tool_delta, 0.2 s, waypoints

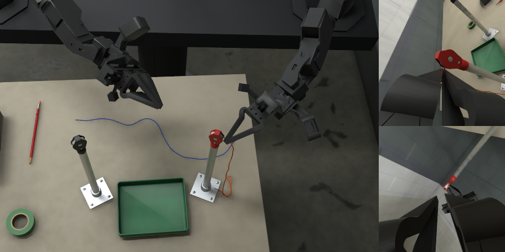R -25 875 488, 77 7 -63, 34 79 51, 12. L 117 884 415, -70 36 -62, 12 91 39, 1. Camera 1178, 4 89 45, 100 -4 0

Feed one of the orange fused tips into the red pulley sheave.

R500500500500500500500 L500500500500502500499
